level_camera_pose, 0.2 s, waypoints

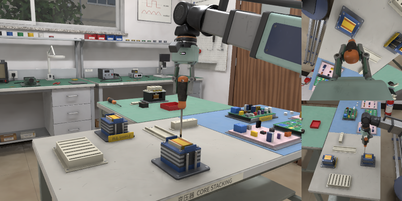R 103 111 765, -4 99 -9, -90 0 44, 32. Base. Camera 343, 0 19 98, 100 -2 0
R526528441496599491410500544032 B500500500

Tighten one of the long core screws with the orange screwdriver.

R526529441491599495455500589000
